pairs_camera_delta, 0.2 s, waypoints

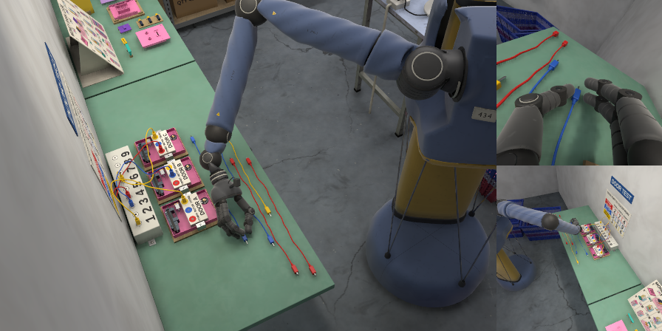R -18 211 1558, 42 88 -22, -76 20 -62, 15, tips 0 -19 176, 15 18 177, -15 18 177. Base. Camera 1375, -8 -62 -78

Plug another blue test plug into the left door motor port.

position x=+1 y=+7 z=+9 rotation rx=+0.0 ry=-0.4 rz=-0.3 grip=-2 thumb thumb_x=+0 thumb_y=-1 thumb_z=+0 index index_x=+0 index_y=+0 index_z=+0 middle middle_x=+0 middle_y=-1 middle_z=+0 | base forward=+0 left=+0 turn_left=+0.0
